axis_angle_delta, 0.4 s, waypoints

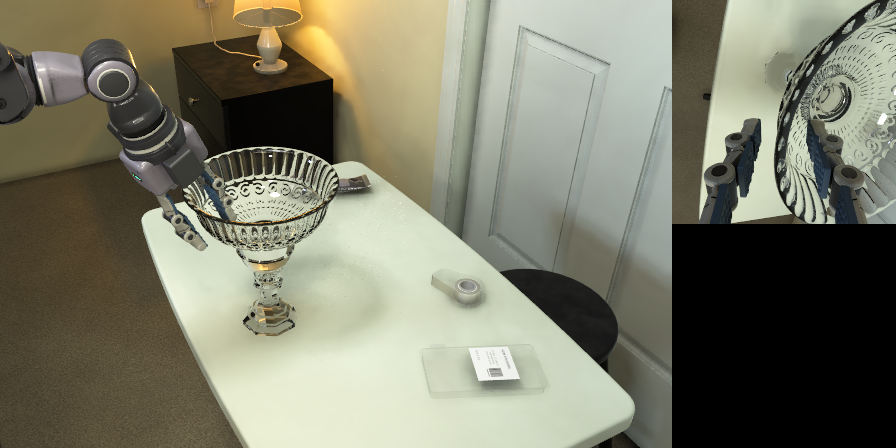R 356 -1 875, 37 10 -92, 89 25 38, 38. Camera 165 -710 1344, 39 74 -55, 89 -46 0

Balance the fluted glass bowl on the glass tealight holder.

position: -0.5 -0.2 1.0; rotation: -0.01 -0.99 0.16 0.8; gripper: 3.8
